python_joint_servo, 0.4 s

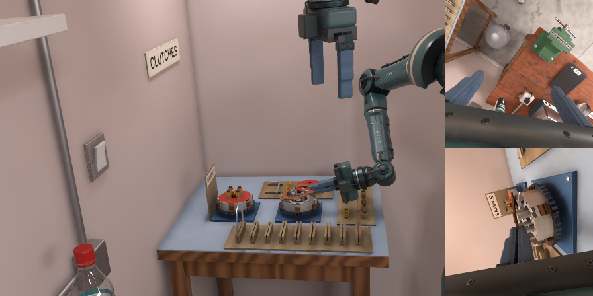R joints 24 73 -97 116 -51 -86 45, 344 -408 78, 90 -38 -23, -21 9 -97, 2. L joints 139 22 -128 58 -45 103 -154, 517 212 537, 0 0 -100, 0 100 0, 110. Torso joints 501. Base. Camera 823 1022 724, -14 -94 -31, -98 18 -9
right.servo_j([0.427, 1.270, -1.696, 2.027, -0.884, -1.499, 0.786])
right.gripper.move(0.002)
left.servo_j([2.433, 0.378, -2.225, 1.019, -0.783, 1.793, -2.680])
left.gripper.move(0.110)
torso.move(0.501)
base.move(0.000, 0.000, 0.000)

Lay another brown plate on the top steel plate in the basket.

right.servo_j([0.416, 1.243, -1.696, 1.986, -0.889, -1.498, 0.802])
right.gripper.move(0.017)
